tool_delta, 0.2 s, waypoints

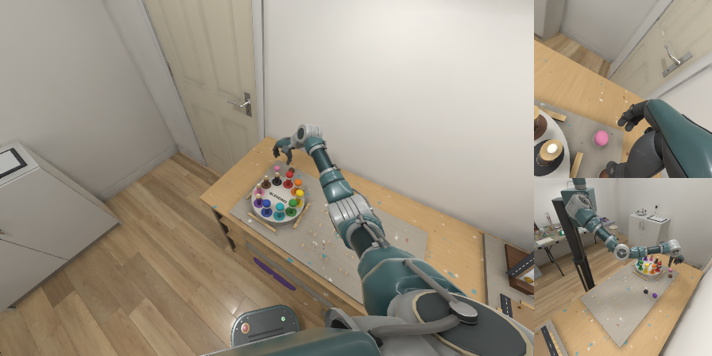R 72 604 600, 0 100 0, -65 0 76, 55, tips 15 12 124, 24 82 126, 6 82 126, -10 40 64, -22 40 58. Base. Camera 715, 0 78 62, 100 0 0

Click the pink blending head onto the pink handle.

R499519518500499530500t500499500i500501500m500500500r500500501l500500500 B500500500
